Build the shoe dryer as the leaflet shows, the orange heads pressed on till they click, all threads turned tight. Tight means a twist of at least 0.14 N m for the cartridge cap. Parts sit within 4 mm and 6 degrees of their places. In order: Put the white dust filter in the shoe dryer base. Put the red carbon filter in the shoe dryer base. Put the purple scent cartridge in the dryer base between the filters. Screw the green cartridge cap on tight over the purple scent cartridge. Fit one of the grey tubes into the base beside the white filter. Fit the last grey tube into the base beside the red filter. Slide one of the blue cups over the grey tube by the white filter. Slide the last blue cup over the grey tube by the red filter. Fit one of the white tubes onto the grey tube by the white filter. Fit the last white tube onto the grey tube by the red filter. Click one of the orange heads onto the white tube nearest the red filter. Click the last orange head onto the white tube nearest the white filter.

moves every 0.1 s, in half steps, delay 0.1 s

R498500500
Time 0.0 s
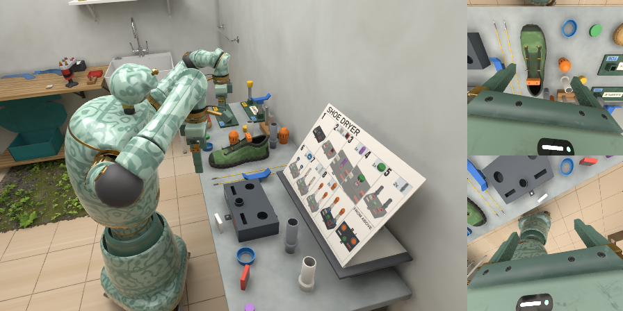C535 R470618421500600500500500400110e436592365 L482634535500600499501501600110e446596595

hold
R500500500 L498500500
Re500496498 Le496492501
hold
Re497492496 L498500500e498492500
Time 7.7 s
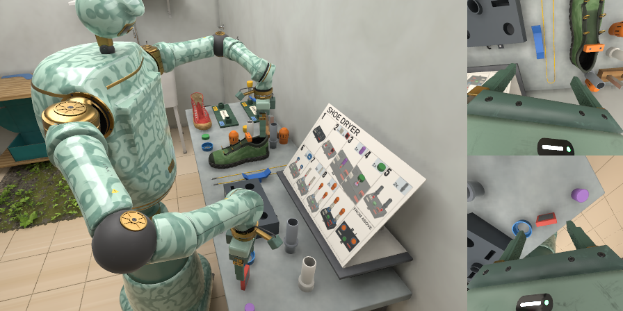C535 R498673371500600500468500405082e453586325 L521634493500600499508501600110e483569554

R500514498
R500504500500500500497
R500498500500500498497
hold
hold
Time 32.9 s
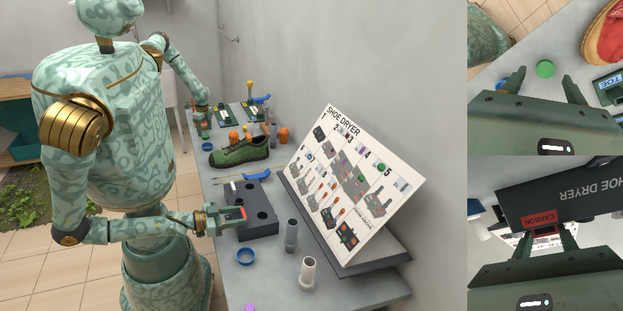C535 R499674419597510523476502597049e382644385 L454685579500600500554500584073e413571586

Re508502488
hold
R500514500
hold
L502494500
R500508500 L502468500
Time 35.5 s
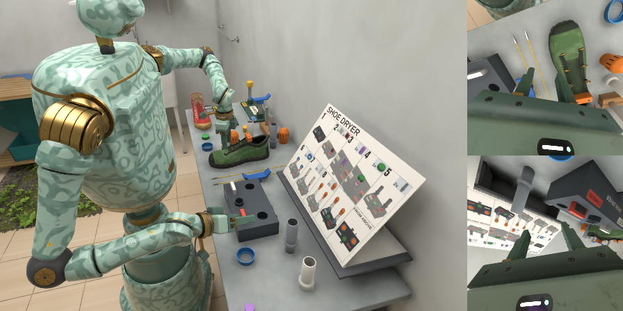C535 R501659400577541549437558551062e392635346 L486659499500600500526500597030e471589565

R499500474470480502500 L510508392498488498487
R499500476472480504500 L510506392500490500500
R499500476470478504500 L511508394500490500483
R501502473470478504500 L509510396498488498500
R499502476472480504500 L508512409498488498500
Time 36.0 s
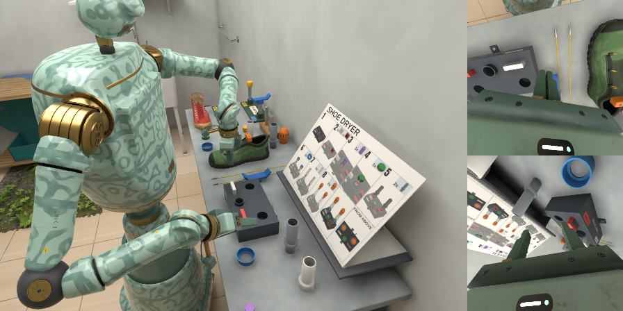C535 R501659393566558549428566519062e402624331 L490662470500600501516499599000e488594538

R499502484482488504500 L503508444
L500504482498498500500
hold
hold
hold
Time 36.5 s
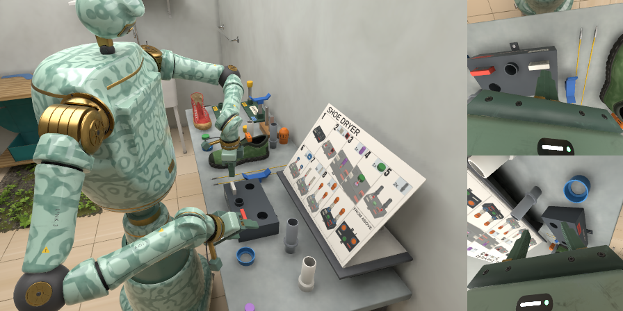C535 R501659390561564547425566506062e405621328 L490663459500600500511500599000e491596531

hold
R498500490488492500500 L501512485
R500500480474482503500 L502524471
R502502469469480506500 L501526477
R501504463469482508500 L500520492
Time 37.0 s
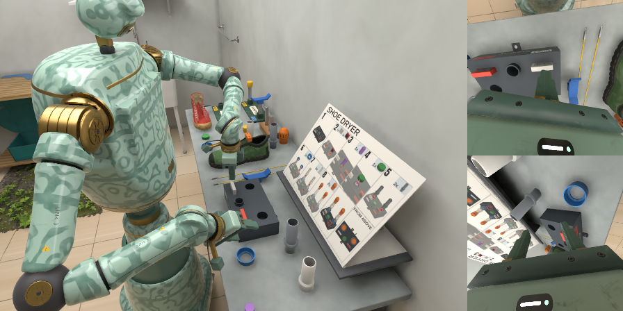C535 R501659388557569545425566496062e408618325 L491666456500600500511500599000e491597527

R500504459469484510500 L498510500
R499504455470484512500 L498504502
R500506451468486515500
R501508447469488517500
R500508443471490520500 L500498500
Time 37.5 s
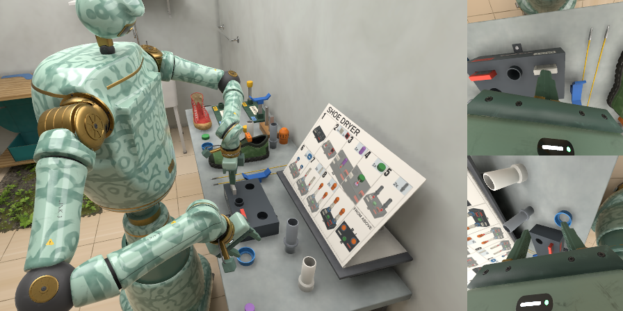C535 R501661376543585529421552467062e418609320 L491669455500600500511500599000e490599526

R500508441474492524500
R500508439477496527500
R500510439477498529500
R498512441480500531500
R498516443484504532497
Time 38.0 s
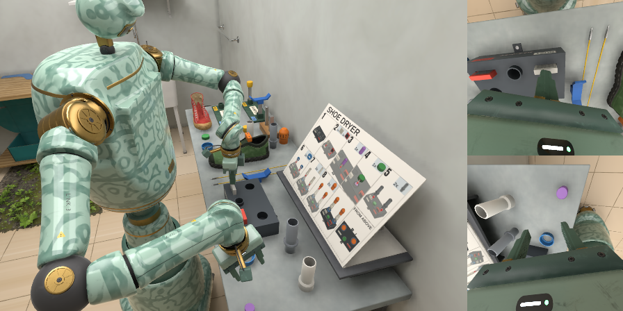C535 R501664358518598508414519453062e430603319 L491669455500600500511500599000e490599526

R498528451488504529497
R497542464490504522497
R496548478495502513500
R498546490
R497536496
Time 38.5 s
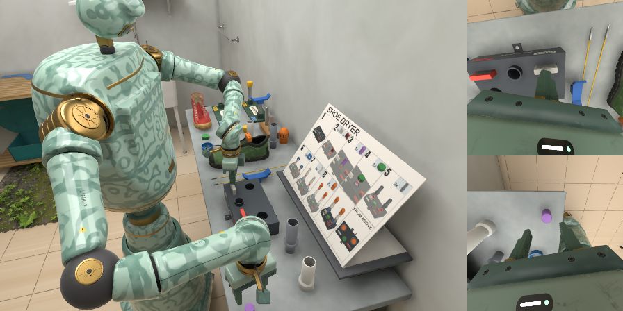C535 R500674347497600500411497455056e436606323 L491669455500600500511500599000e490599526

R498524500
R500510500
hold
hold
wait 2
R497514496499502496500e489512504 L498508500502498500500
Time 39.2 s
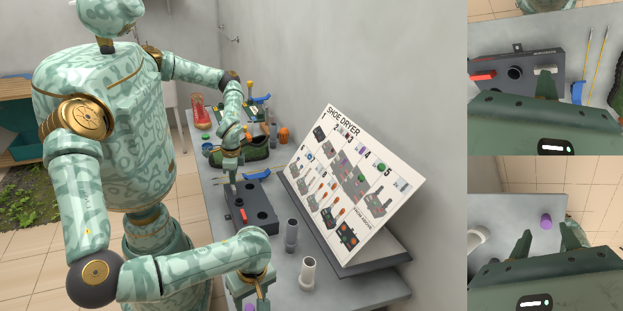C535 R500678347498600500411498454056e436607324 L491669455500600500511500599000e490599526

R495528495501504494497 L498514500
R495528495 L498516500
R498518498502500500485 L500514500
R500512500500500500500 L500510500
R500508500500500500480 L498508500
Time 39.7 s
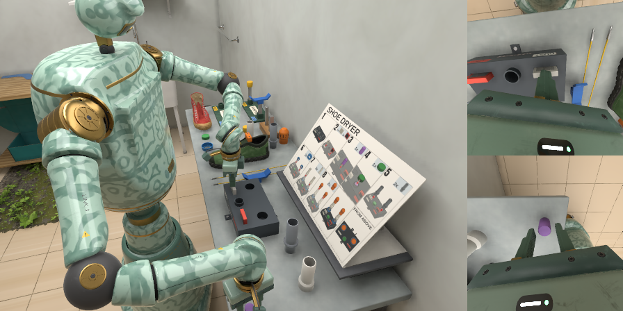C535 R500684346500600500410500456038e434610325 L491672455500600501510499599000e490601526

R500504500 L498512500
L498516502
L500516502
R500502500500500500492 L500520502
hold
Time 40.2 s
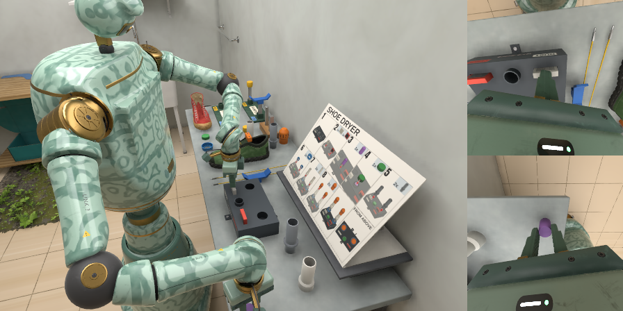C535 R500684346500600500410500456025e434611325 L491673455500600500510500599000e489602526

hold
R502472508 L498504500
R500444518 L498484502
R499430543 L497458507
R494434571 L493440518500500500510
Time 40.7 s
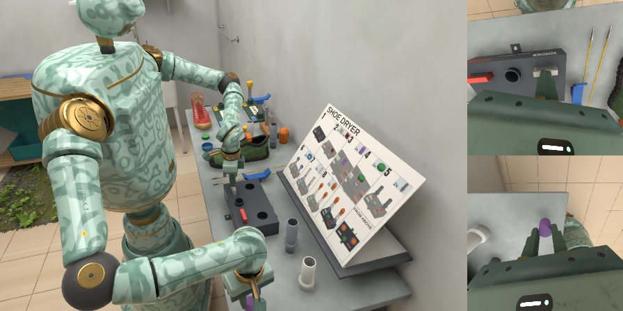C535 R500675351500600500410500456025e434607323 L491669456500600500510500599000e490599526

R494448591 L485442546500502500508
R494466599 L476456574500504500504
R495474603500498500500e550500524 L472478594500506500500
R495474605e561488526 L469496598500506500508
R493476604e566482531 L470506600500506502500
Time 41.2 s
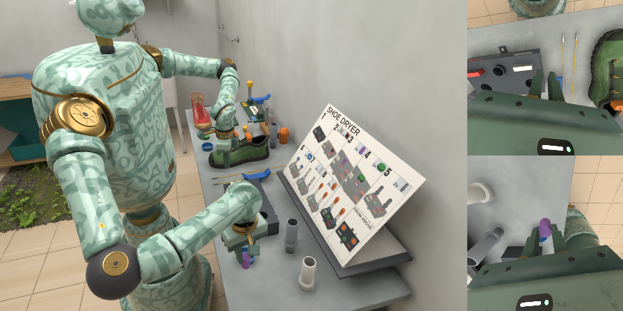C535 R498665378501600500410501456025e446606328 L485660475501600500514500599019e485592547

R492478602e569480539 L470508600502506502506
R494476601500500500500e569484547 L467508599502506502500
R493476604e567488556 L469506598502506500507
R493476604e565484560 L470506600500506500500
R493476604e565482568 L470508600500506500506
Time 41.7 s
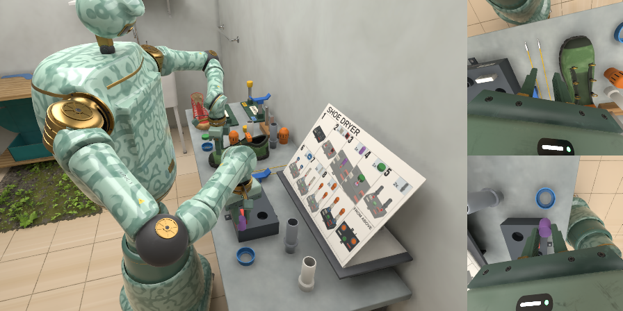C535 R497660403501600500410500456025e461603338 L477661500501600500519500598032e469589567

R493476604e562478575 L469508598502506502500
R494480601e555480580 L469506598502506502506
R495492597500500500500e542496583 L469506598500506500500
R493508587e530506577 L469506598500506500507
R494526558e515512554 L468506601502506502500
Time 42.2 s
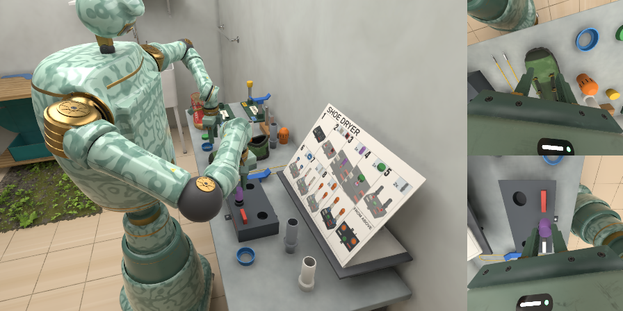C535 R496657433500600499410500456025e479599364 L468664530500600500525500597051e435577585

R498536529e504512528 L469506598502506502506
R500532510e498512511 L469506596500508500500
R498522502 L469506596500508500506
R498512498 L469506598500506500500
R500504498 L470508600500506500507
